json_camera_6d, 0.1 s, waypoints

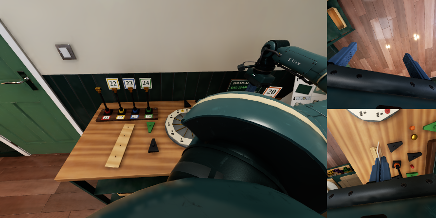R 421 -69 556, 0 76 65, -1 -65 76, 1. L -473 394 -31, -1 77 64, -50 55 -66, 110. Base. Head -53 40. Camera 566, 0 -77 -64
{"right": {"position": [0.421, -0.069, 0.556], "rotation": [-1.000, 0.001, -0.006, -0.005, -0.650, 0.760], "gripper": 0.001}, "left": {"position": [-0.473, 0.394, -0.031], "rotation": [0.864, 0.327, -0.383, -0.504, 0.553, -0.663], "gripper": 0.110}, "base": [0.000, 0.000, 0.000], "head": [-0.924, 0.699]}

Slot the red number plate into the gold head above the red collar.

{"right": {"position": [0.301, -0.103, 0.566], "rotation": [-0.999, 0.014, -0.028, -0.031, -0.654, 0.756], "gripper": 0.000}, "left": {"position": [-0.473, 0.394, -0.031], "rotation": [0.864, 0.324, -0.385, -0.504, 0.555, -0.662], "gripper": 0.110}, "base": [0.000, 0.000, 0.000], "head": [-0.917, 0.700]}
